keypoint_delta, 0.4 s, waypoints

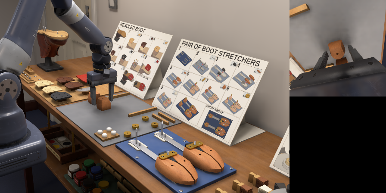R -160 543 1360, 0 100 0, -81 0 -58, 67. Base. Camera 577, 1 36 93, 100 -2 0

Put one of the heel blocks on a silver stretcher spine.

R500509500502500500502500500
